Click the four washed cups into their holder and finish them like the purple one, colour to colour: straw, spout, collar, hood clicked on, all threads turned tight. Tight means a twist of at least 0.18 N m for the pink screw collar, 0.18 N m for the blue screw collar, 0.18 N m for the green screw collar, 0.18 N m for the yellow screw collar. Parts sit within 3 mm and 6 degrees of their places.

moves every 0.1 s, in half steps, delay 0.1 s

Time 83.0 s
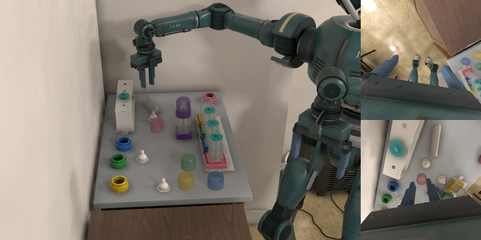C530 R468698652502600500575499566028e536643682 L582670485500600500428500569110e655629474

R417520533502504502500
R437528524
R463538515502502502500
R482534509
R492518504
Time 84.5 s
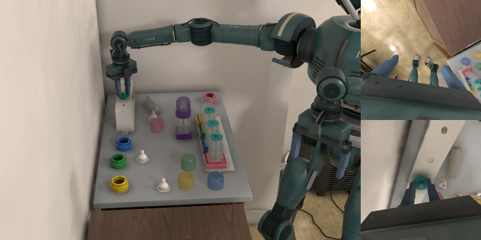C530 R446712660501600501578499563028e520648659 L582670485500600501428500569110e655629474

R500500500
hold
R500500500500500500481
hold
hold
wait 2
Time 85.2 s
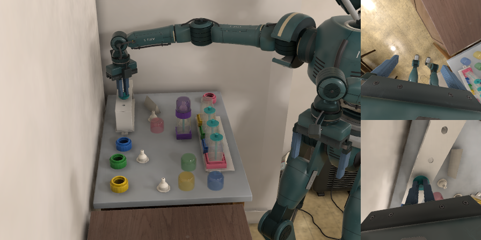C530 R446713660501600501578499563012e520649659 L582670485500600501428500569110e655629474

hold
R500496500500500500497
R500476500
R500450500
R502418500
R502398500
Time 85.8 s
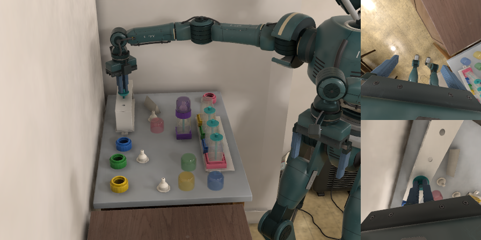C530 R446705660501600501578499563011e521645661 L582670485500600501428500569110e655629474

R508398500500498500500
R516410497500494500500
R538434497500488500500
R562456494500484500500
R582472493500480498500
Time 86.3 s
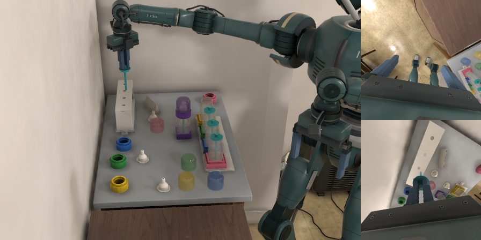C530 R450682659500600500574500567011e524640667 L582670484500600501428500569110e655629474

R596486488498476498500
R608496486498474498500e571522575 Le500498500
R617500483500474498500
R617502483500472498500
R619500483498472498500e578500555
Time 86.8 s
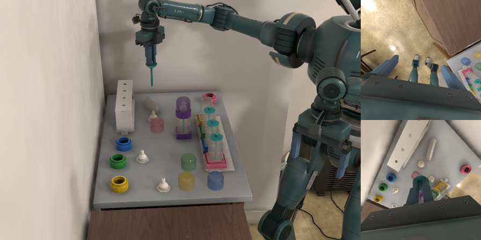C530 R478678656500600501558500582011e542645688 L582670485500600501428500569110e655629474

R621500483498472498500e584478551
R620500485500472498500e588460543 Le504496500
R619504483498472498500e593448536
R615512484500472498500e589456527
R600528486500474498500e579474519
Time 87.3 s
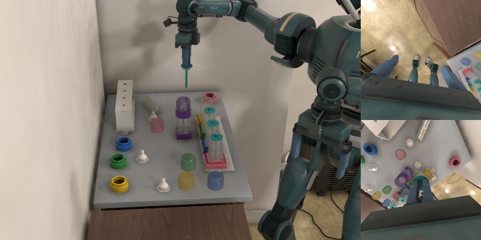C530 R510678653499600501535500594011e566639701 L582670485500600501428500569110e656628474

R570554491498480496500e557496512
R538578495498488496500
R514596497500494498500
R504596500
R502576500e490504498
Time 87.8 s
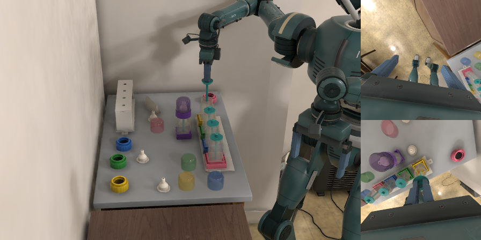C530 R527695651501600501519499598011e578636704 L582670485500600501428500569110e656628474

R500550500e496508502
R500524500
hold
hold
hold
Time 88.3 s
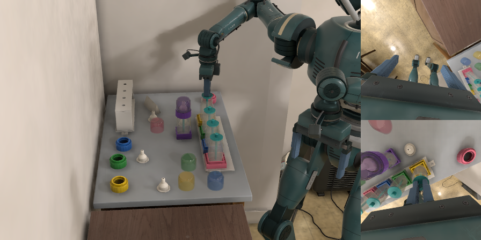C530 R527707650501600500519499598011e577637703 L582670485500600501428500569110e656629474

R498504498
R498510498
R498514498
R500512498
R500510500
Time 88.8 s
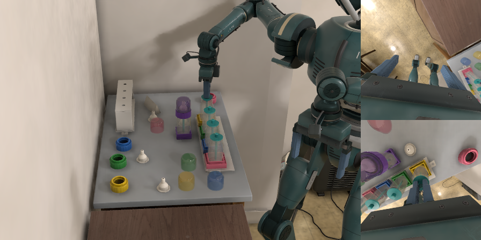C530 R527709650501600500519500598011e576637703 L582670485500600501428500569110e656628474

R500510500
hold
R500502500
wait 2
R500500500500500500517
R500498500
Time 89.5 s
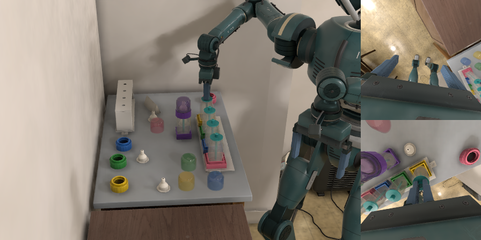C530 R527711650501600500519499598012e575636703 L582670485500600501428500569110e656629474

hold
R500494500
R500480500500502500500
R496466500500508500500
R482468503500524500500
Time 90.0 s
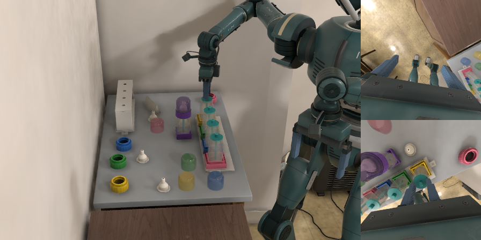C530 R526708650501600500521499598028e576636703 L582670485500600501428500569110e656629474

R464482503498544498500e482510499
R442512502494568490500e452516490
R428544501487588482500e437516484
R426570499481594481500e437518480
R434582499481588485500e451520484
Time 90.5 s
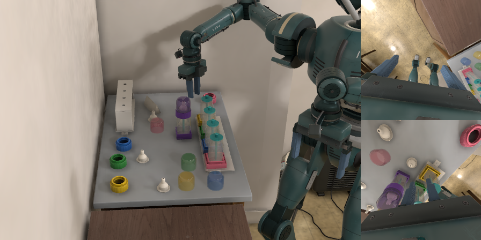C530 R513711650509599491572500569028e567639701 L582670485500600501428500569110e656628474

R456574500488564492500
R480558501496538498500
R494532500500518502500
hold
R500500502
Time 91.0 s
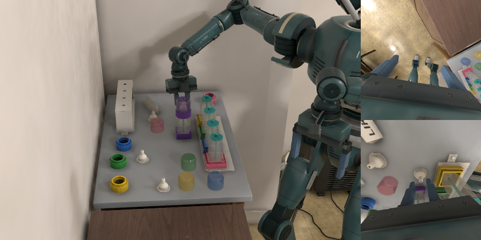C530 R504726650508598481595499532028e558641698 L582670485500600501428500569110e656628474

hold
R500500500
R500506498
R502512498
R502518498
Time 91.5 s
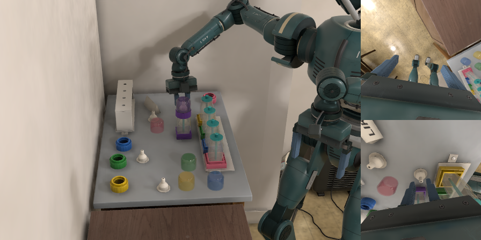C530 R504726650507598480595500532028e558641698 L582670485500600501428500569110e656628474

R502520496
R502522494
R502522496
R500514498
hold
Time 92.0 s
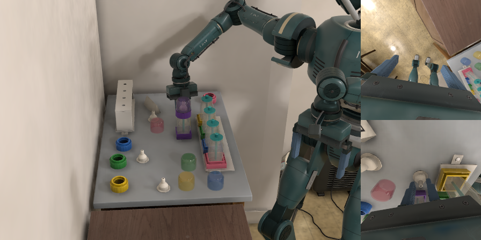C530 R505732649507598481595499533028e555642696 L582670485500600501428500569110e656628474

hold
hold
R500500500500500500481
hold
hold
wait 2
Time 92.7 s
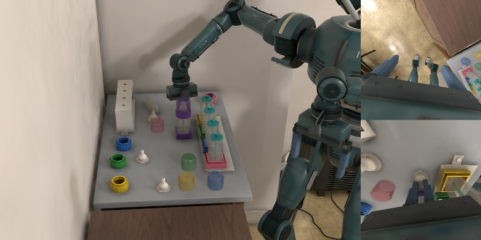C530 R505732649507598481595499532011e555642696 L582670485500600501428500569110e656628474

hold
R500486500
R500464500
R504442500500494500500e527502513
R508426500500480500500
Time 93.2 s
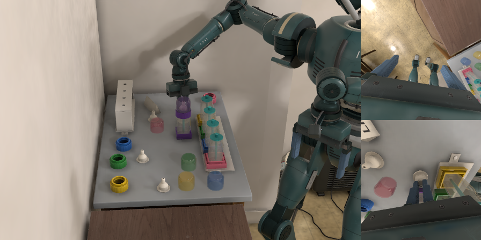C530 R505727649507598481594499533011e556641697 L582670485500600501428500569110e656628474

R520412501500460500500
R538400501500440498500
R556398500500424498500e530496511
R568400501500414500500e530500509
R566416501500416500500e528498509
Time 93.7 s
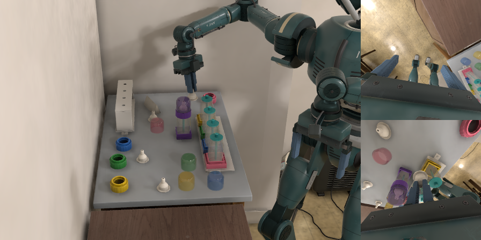C530 R515701649516598487565500576011e565640701 L582670485500600501428500569110e656628474

R558440502500428498500e518500505
R544474502500448498500
R526510501500468498500
R512534500500484498500
R502546500
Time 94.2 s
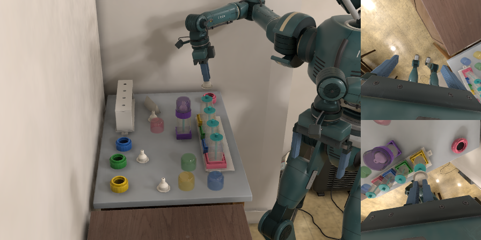C530 R527694650521598496520500598011e571640702 L582670485500600501428500569110e656628474

R500538500
R500518500500500500500
hold
hold
R500506500
R498512500
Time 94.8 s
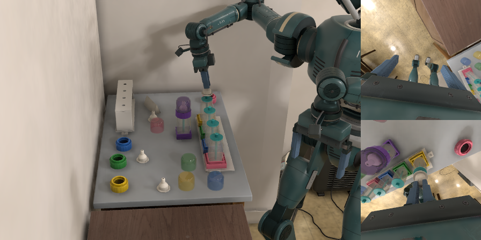C530 R527699650521598496519500598011e571639702 L582670485500600501428500569110e656628474

R498516502
R500518502500500502500
R500518500
R500516500
R500510500
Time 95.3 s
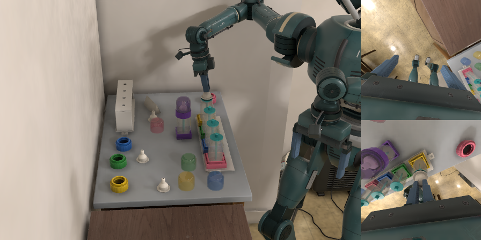C530 R527703650520598496519500598011e570639702 L582670485500600501428500569110e656628474

hold
hold
R500502500500500500517
R500500500
hold
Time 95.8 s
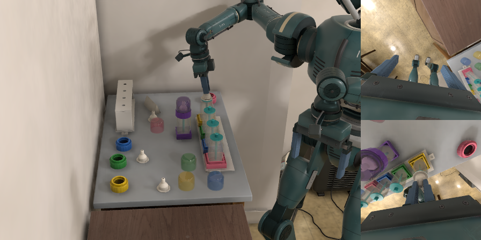C530 R527704650520598496519500598023e570639702 L582670485500600501428500569110e656628474

R500494500500500502500
R498476500502500510500e514506503
R492460502505502516500e522506507
R474462505505508518500
R452476506505514520500
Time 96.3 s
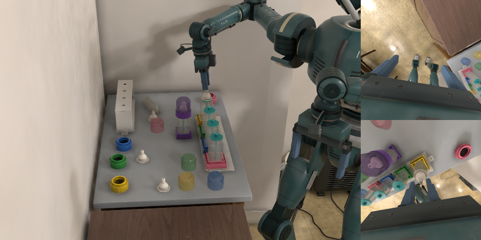C530 R525698650512599498521500598028e573640703 L582670485500600501428500569110e656628474

R426504511505520516500
R404528514502524510500
R395544516502528506500e433512479
R393550516500530502500
R391550516500530502500
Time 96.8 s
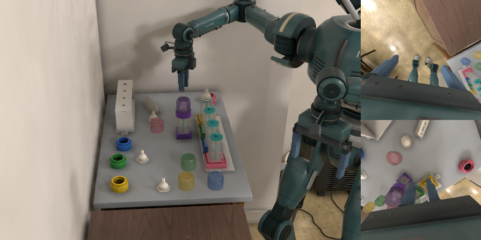C530 R498705654501600500544500590028e558641698 L582670485500600500428500569110e656628474

R395554516500530502500
R404566514500528502500
R420574511500524500500
R450566508500518500500
R478554505502510502500
